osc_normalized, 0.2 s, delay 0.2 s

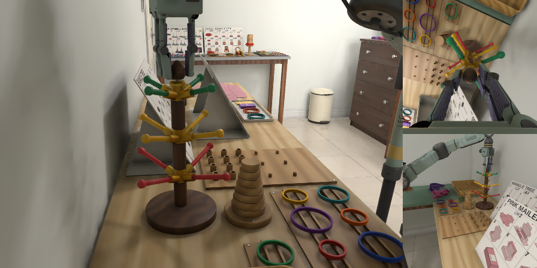R 769 -296 311, 1 0 -100, 98 -21 1, 36. Base. Camera 1105 224 399, -57 -75 -34, -80 60 0

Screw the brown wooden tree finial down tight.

[0.000, 0.000, 0.000, 0.000, -0.002, 0.009, 1.00, 0.000, 0.000, 0.000]
